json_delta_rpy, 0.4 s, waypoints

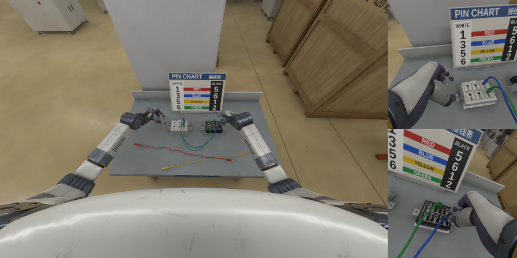R 577 -171 88, 5 27 -96, 98 -18 0, 0, tips 14 38 126, 17 52 126, 6 44 65, -10 42 59, -21 41 53. L 591 187 108, 9 -55 -83, -99 -16 0, 22, tips 15 -21 124, 15 -72 125, 7 -44 74, -10 -40 66, -21 -39 60. Base. Head 0 58. Camera 119 1 750, 53 0 -85, 0 -100 0

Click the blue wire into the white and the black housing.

{"right": {"position": {"x": -0.2, "y": -1.1, "z": -0.2}, "grip": 0.14, "thumb": {"thumb_x": 1.4, "thumb_y": -14.3, "thumb_z": -1.3}, "index": {"index_x": -2.0, "index_y": 18.1, "index_z": 0.0}, "middle": {"middle_x": 0.0, "middle_y": -1.2, "middle_z": 8.1}, "ring": {"ring_x": 0.0, "ring_y": -1.5, "ring_z": 3.5}, "little": {"little_x": 1.0, "little_y": -1.5, "little_z": 2.5}}, "left": {"grip": 0.22, "thumb": {"thumb_x": 0.0, "thumb_y": -0.1, "thumb_z": 0.0}, "index": {"index_x": -0.1, "index_y": 0.1, "index_z": 0.0}, "middle": {"middle_x": 0.0, "middle_y": -0.1, "middle_z": 0.2}, "ring": {"ring_x": -0.2, "ring_y": 0.1, "ring_z": -0.5}, "little": {"little_x": -0.2, "little_y": -0.4, "little_z": -0.4}}, "base": {"forward": 0.0, "left": -0.2, "turn_left": 0.0}, "head": {"pan": -0.1, "tilt": -0.1}}
